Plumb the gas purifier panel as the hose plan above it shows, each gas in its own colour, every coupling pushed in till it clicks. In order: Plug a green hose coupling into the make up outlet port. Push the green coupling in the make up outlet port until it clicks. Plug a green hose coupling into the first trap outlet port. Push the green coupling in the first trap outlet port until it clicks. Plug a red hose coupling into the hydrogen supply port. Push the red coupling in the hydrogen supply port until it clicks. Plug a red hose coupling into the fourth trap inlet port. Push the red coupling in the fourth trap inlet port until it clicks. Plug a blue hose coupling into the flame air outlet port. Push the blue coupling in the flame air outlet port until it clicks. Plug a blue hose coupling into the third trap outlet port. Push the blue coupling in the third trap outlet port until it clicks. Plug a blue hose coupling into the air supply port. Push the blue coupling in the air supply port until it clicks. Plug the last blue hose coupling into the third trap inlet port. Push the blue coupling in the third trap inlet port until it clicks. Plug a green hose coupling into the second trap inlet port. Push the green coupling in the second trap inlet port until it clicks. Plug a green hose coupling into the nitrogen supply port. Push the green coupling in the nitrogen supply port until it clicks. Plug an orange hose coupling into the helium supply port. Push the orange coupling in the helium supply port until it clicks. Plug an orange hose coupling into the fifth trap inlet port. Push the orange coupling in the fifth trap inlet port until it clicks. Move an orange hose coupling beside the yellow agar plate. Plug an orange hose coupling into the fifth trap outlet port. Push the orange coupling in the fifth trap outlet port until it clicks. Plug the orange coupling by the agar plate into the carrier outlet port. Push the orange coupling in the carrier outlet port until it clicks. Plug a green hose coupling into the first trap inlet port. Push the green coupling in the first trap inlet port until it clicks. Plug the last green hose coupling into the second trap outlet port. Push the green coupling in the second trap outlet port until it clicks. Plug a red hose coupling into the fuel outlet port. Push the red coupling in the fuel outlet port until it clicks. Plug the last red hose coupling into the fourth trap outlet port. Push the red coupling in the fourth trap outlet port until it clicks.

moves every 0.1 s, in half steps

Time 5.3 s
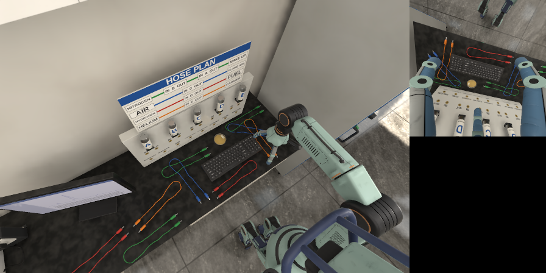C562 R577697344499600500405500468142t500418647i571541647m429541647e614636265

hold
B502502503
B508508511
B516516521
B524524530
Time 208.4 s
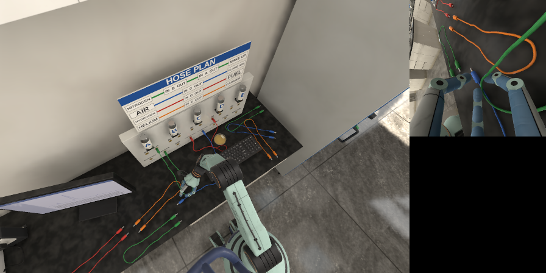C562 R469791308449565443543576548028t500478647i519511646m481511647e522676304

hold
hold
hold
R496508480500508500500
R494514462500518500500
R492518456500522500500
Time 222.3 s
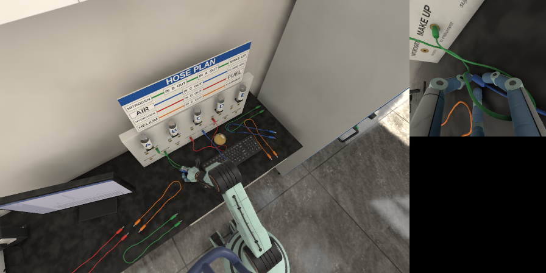C562 R468798344436565540556576465026t500478646i519509646m482510646e520673300

R524480486i501502500
R530470482i499500500
R528462482
R522460486
R516462490
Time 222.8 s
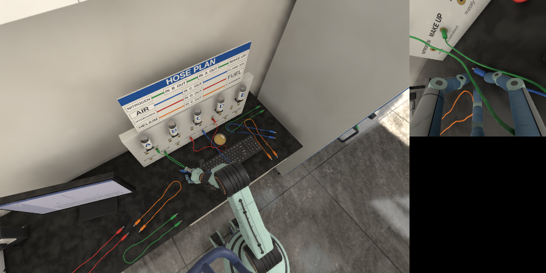C562 R475789340436565540556576466028t500478646i520511647m481511646e525664296

R510474494
R504490496
hold
hold
hold
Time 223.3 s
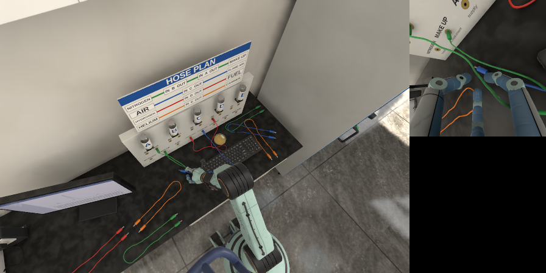C562 R476786339436565540556576465028t500478646i520511647m481511646e527661293

R504498508t500505500i495498500m504498500
R506498512
R504498508i495497500m504498500
Rt500505500i495497500m504498500
Ri495497500m504498500
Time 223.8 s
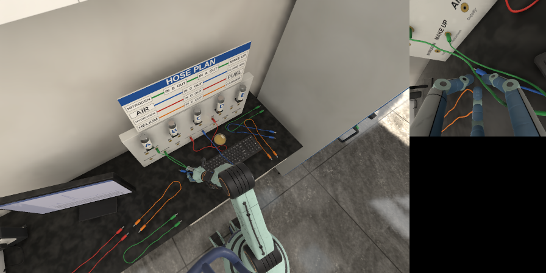C562 R477785340436565540556576466016t500484646i514508647m486508647e528661294

Rt500505500i495497500m504498500
Rt500505500i495497500m504498500
Rt500505500i495497499m504498500
Rt500505500i495497499m504497500
Rt500505500i495497500m505497500
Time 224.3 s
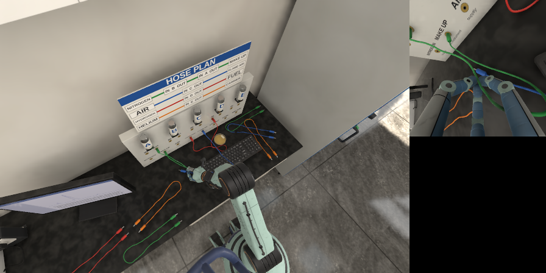C562 R477785340436565540556576465003t500490647i507505647m491505647e528661294

Rt500505500i495497500m505497500
Rt500506499i495496499m505497499
Rt500508498i493495498m506497499
Rt500508498m507496499
R498498500t500504498
R494486498t500508496i491494495m508496495
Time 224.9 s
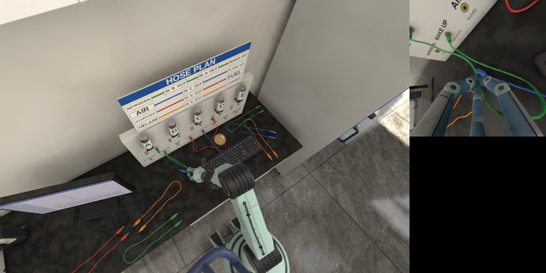C562 R477785340436565540556576465000t500492649i506504650m493503649e528661294

R490472494500496500500t500513494i486491492m513493492
R482458488500492500500t500516492i483490489m516492489
R472450482500492500500
R466454480500492500500
R464460478500490500500
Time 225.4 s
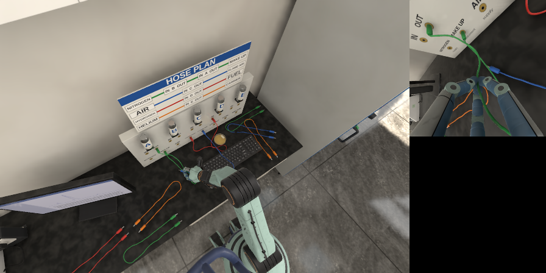C562 R471774337434565537557576469000t500493649i505504649m494503648e530653285

R460468476500490500500
R456476472500490500500
R450484470500490500500
R448492468500490500500
R444500466500490502500
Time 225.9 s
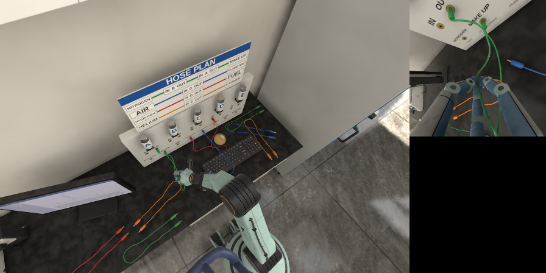C562 R458768329431565531560576475000t500493649i505504649m494503648e527650279

R440508462498490502500
R436518460498490500500
R436522460500490500500
R448522466500492500500
R462518476
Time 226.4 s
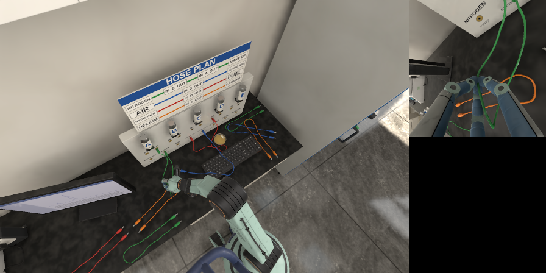C562 R442773318428566524562575479000t500493649i505504649m494503648e518655278

R480512486500498502500
R492504494
hold
hold
hold
hold
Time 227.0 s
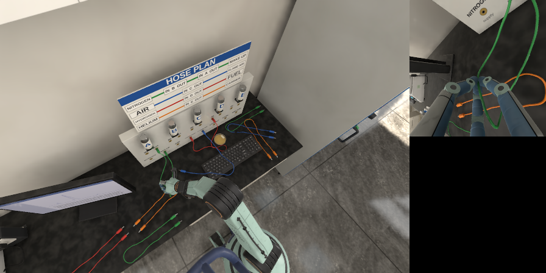C562 R439774316428565523562576480000t500493649i505504649m494503648e516656278

R500510500t500513493m515492491
R500520500t500504496i493495494m506497494
R500526502t500487499i510505498m490506498
R500532500t500475499i522511498m479512499
R500534500t500474499i524513499m479513500
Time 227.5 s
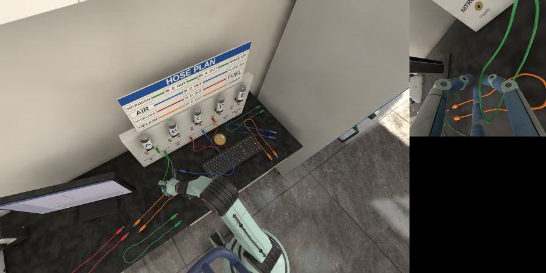C562 R439781317428565523562576480025t500477648i516510647m483510647e513660281

R500534500t500484499i518509500
R500530500i508504500
R502528500
R502524500
R500520500
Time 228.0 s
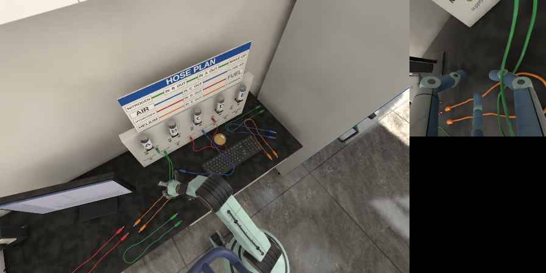C562 R439788317428565523562576480050t500467646i529516647m472517647e509666284

R500512500
hold
R508500508
R518500516
R524500522
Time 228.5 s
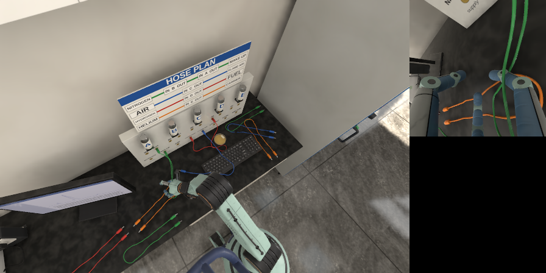C562 R442789319428565523562576480050t500467646i529516647m472517647e509667286

R524498524
R524498522
R520496518
R514476520
R508456522
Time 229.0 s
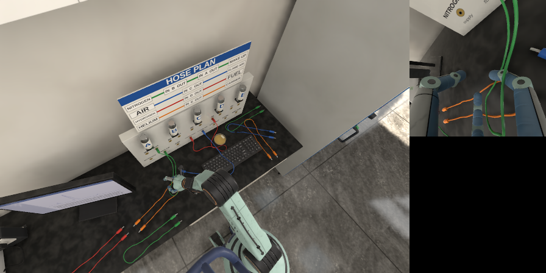C562 R447787324428565523562576480050t500467646i529516647m472517647e514665288

R508446522
R506450518500500498500
R502468512
R500486506
hold
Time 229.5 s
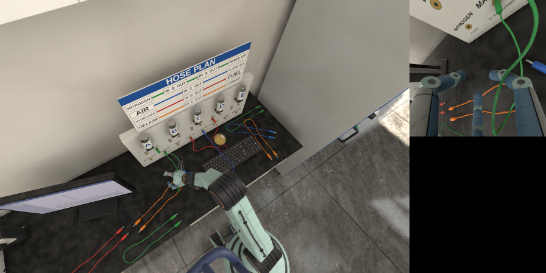C562 R448777328428566523562576480050t500467646i529516647m472517647e519658285

hold
hold
hold
hold
hold
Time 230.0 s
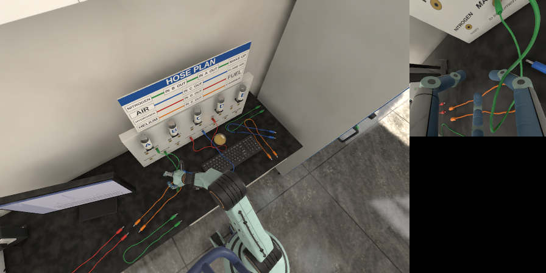C562 R448777328428566523562576480050t500467646i529516647m472517647e520658285

hold
hold
hold
hold
hold
R498502496500498496500
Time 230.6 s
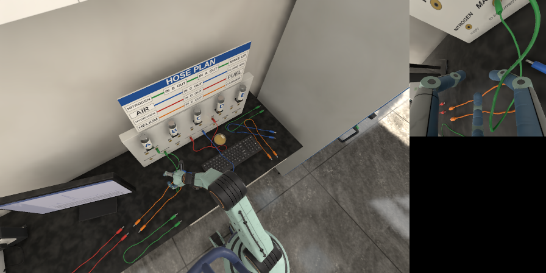C562 R448777328428566523562576480050t500467646i529516647m472517647e520658285

R494506492500494492500
R492508488498492488500
R492510486496492484500
R490508486496490484500
R490510486498490484500
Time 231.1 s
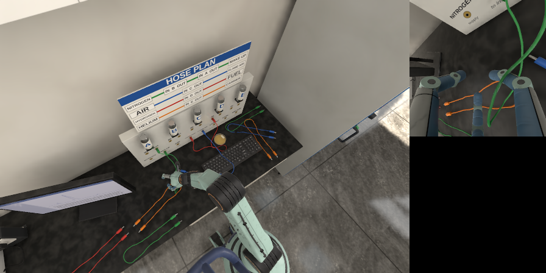C562 R446779325435574517572567483050t500467646i529516647m472517647e518658283

R490510488498492484500
R490510486498492484500
R490510486498490482500
R490510486496490482500
R490510486496490484500
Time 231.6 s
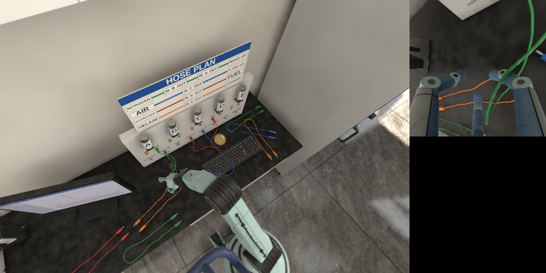C562 R443782321446584510583555489050t500467646i529516647m472517647e515659282

R490510486498490484500
R490510486498490484500
R490510486498492484500
R490512486498492482500
R490510486498490484500
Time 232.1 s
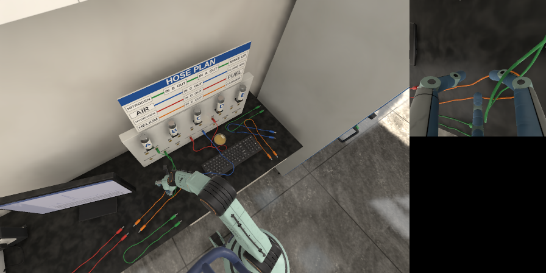C562 R441785317459591504591541495050t500467646i529516647m472517647e511661281

R492508488498492486500
R494508490498494488500
hold
hold
hold
Rt500504501i499500501m500499501
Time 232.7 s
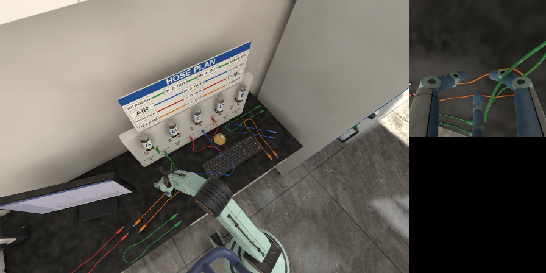C562 R440787315466594501594534499050t500467646i529516647m472517647e508663280

Rt500519502i496499504m504497504
Rt500540498i490498507m508494507
Rt500555488i486496507m512492507
Rt500546484i487496504m511493504
hold
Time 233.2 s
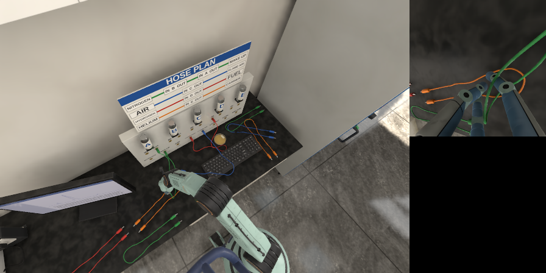C562 R440787315466594501594534499028t500520640i518515655m480511656e508663280

Rt500509493
Rt500506495i497499500
hold
Rt500504497
Ri499499500
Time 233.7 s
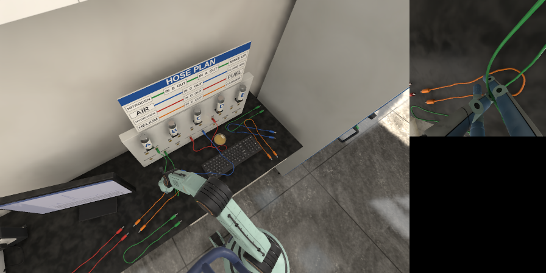C562 R440787315466594501594534499030t500533631i513513656m484508655e508663280

Rt500502498
hold
hold
R502494500t500501499i499498500
R512466500
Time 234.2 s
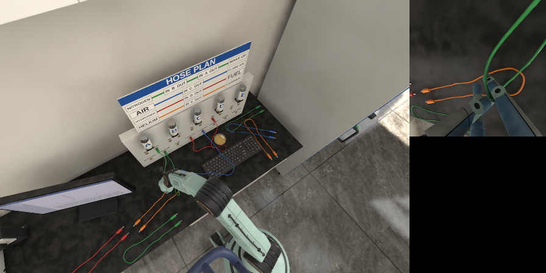C562 R440786315466594501594534499031t500534629i513513656m484508655e508663280

R524436500i499498499
R530422500i501500500
R528422500i501500500
R526424498498500500500i501500499
R524432500
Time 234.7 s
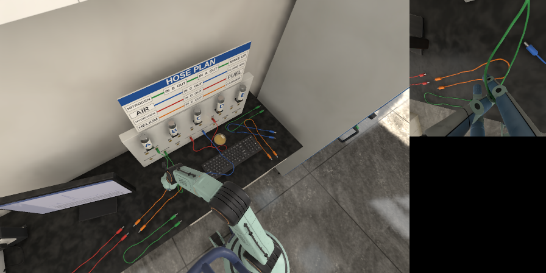C562 R447767315465594501594535499031t500535629i513512655m484508655e520651273

R516456500t500499500
R506482500t500499501i501501501
Ri499500501
Ri499500501
R500500500i499500500
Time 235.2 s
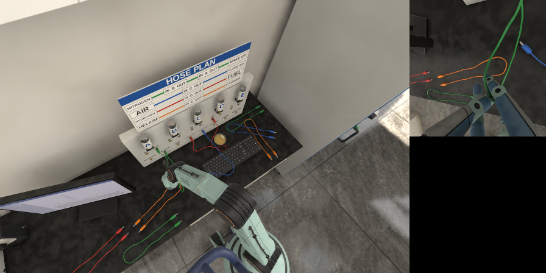C562 R449761315466594500594534499030t500533630i513513656m484508655e523648271

hold
hold
hold
hold
Ri500499499
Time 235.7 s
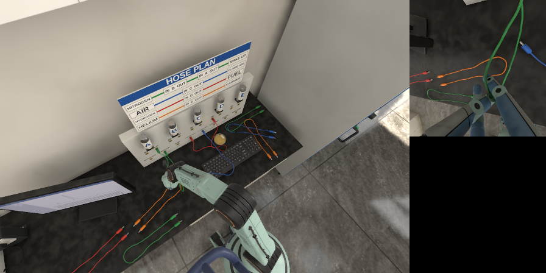C562 R449761315466594500594534499030t500534630i513513656m484508655e523648271

hold
hold
hold
Ri500500501
hold
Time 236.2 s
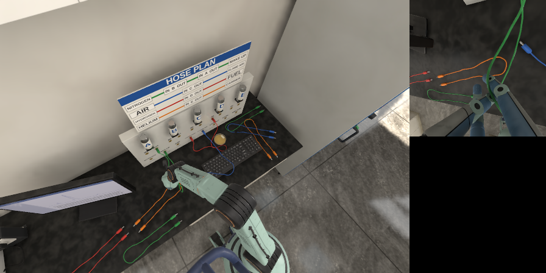C562 R449761315466594500594534499030t500534630i513513655m484508655e523648271

hold
hold
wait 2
Rt500494505i504502500m496502501
Rt500467520i520510501m481511502
Rt500435526i540520498m462523498
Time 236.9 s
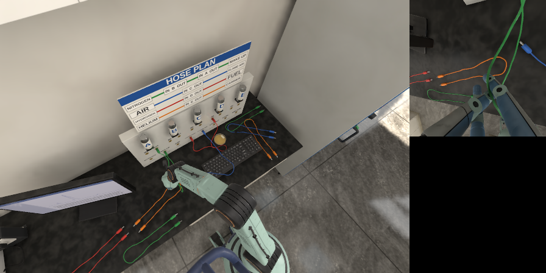C562 R449761315466594500594534499030t500525637i517514656m480511656e523648271

Rt500410516i551525492m452529492
Rt500419500i542521490m460524490
hold
Rt500473491
hold
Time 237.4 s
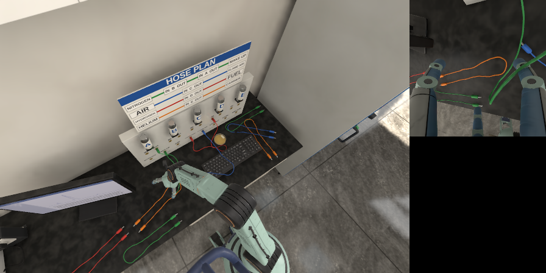C562 R449761315466594500594534499142t500423649i569540648m430540648e523648271

hold
hold
hold
hold
hold
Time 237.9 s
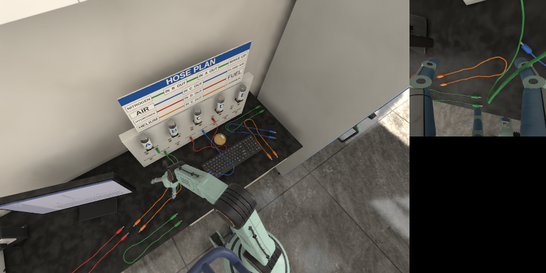C562 R449761315466594500594534499142t500418646i570541647m429541647e523648271

hold
hold
hold
hold
hold
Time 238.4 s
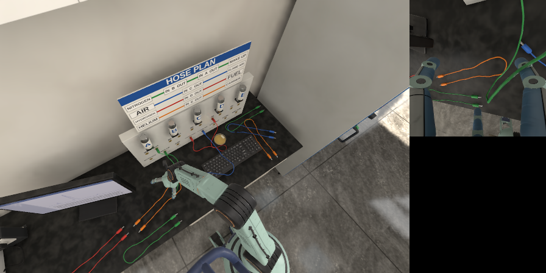C562 R449761315466594500594534499142t500418646i570541647m429541647e523648271

hold
R510476494
R520452486
R526440482
R524442484
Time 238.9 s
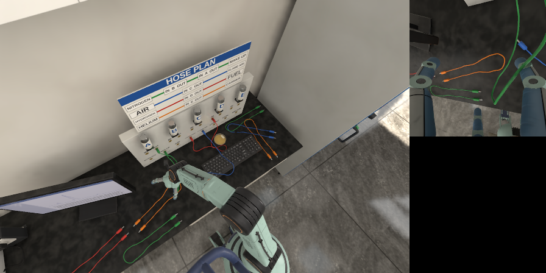C562 R453752312465594501594535499142t500418646i570541647m429541647e529643266

R522446486
R518452488
R512468492
R506488496
hold
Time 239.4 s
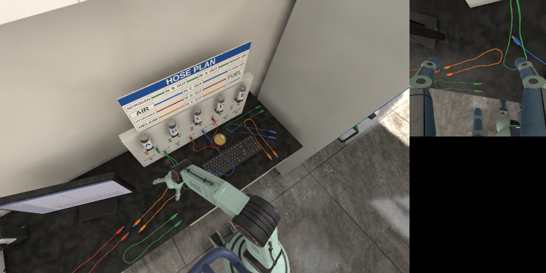C562 R457742309465594501594535499142t500418646i570541647m429541647e536639261

R500500500
hold
hold
hold
hold
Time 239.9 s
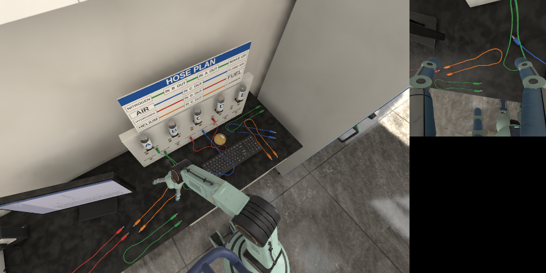C562 R457742309466594500594534499142t500418646i570541647m429541647e536639261

hold
hold
R500500500500498500500t500501500i500499499m501500499
R500502504500490498500t500513500i490494499m510494499
R502506510500482496500i490494500
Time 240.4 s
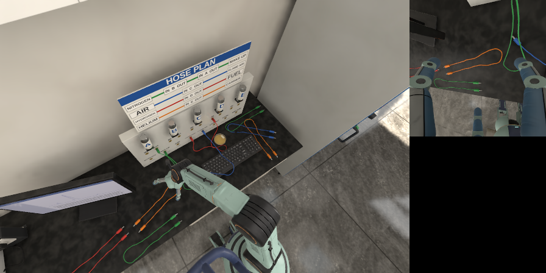C562 R457742309466594499594534502141t500421647i568539647m432539647e535639261

R504510520500474494500t500511500i490494500m509494500
R506514528500466494500t500507500i490494500m510494500
R506518536500462494500t500506500i490494500m511494500
R508522540502462492500t500505500i490494500m510495500
R510526546502464492500t500505500i490494500m510495500
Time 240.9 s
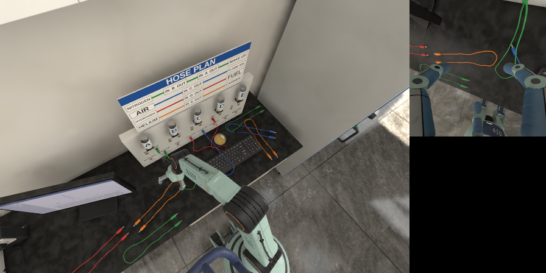C562 R459746316473596491592529528108t500435647i553530647m447530647e529645270

R510530550504464494500t500507500i490494500m510494500
R512532552504462494500t500508500i490494500m510494500
R512534554504462494500t500509500i490494500m510494500
R512538554504464494500t500509500i490494500m510494500
R512540552506464494500t500509500i489494500m510494500
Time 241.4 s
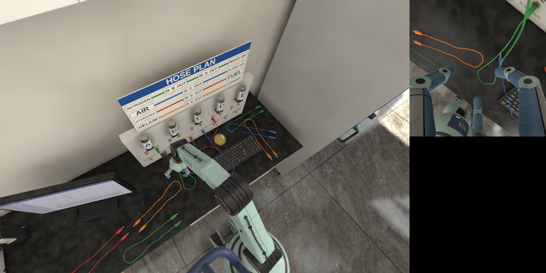C562 R462754330483598486577522560079t500446647i538522647m461522647e523654282

R512542552506462496500t500509500i489494500m511494500
R510544550506462496500t500512500i489494500m511494500
R510548546506464496500t500512500i491495500m510494500
R510550540508464496500t500512500i495497500m505497500
R508552532508464496500t500513500i496498500m504498500
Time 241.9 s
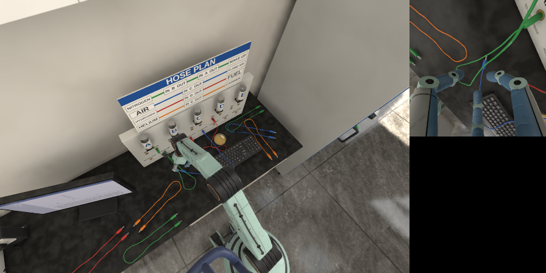C562 R466768345493599487549515586043t500465647i523513647m477513647e517666292

R506554526508464498500t500502499i497498499m503498499
R504558518506468498500t500504498i493496497m508496497
R502560510506474498500t500502499i498499499m501499499
R500548502504484500500t500507499i496498498m504498498
R500532496502492500500t500508499i494496498m506496498
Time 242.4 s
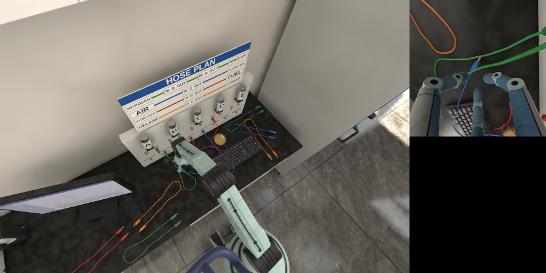C562 R467783349498600491525509596030t500473645i518510645m482511645e513674297

R500518496t500508498i492495497m508495497
R498508498t500498501i503502502m497502502
Rt500497502i507505503m493504503
Ri508505503m492505503
hold
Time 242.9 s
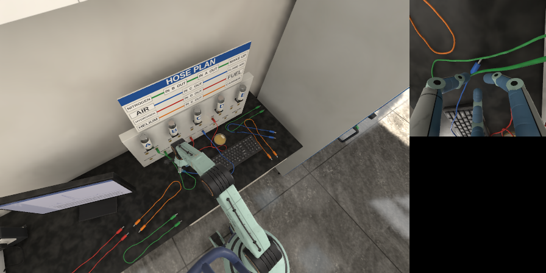C562 R467786348498600491524509597028t500475646i518511646m482511646e513675297

hold
hold
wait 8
R522490494
R544482486
R560486482
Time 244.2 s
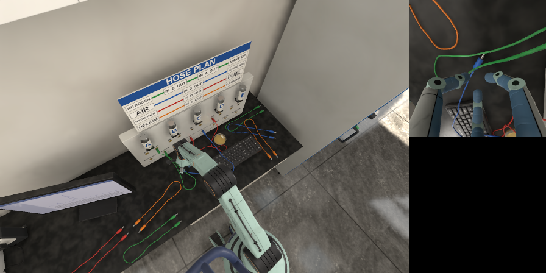C562 R471784347498600491524509597033t500475647i521512646m479512646e515671296

R564496482
R558508482
R550518486
R528514492
R508504498
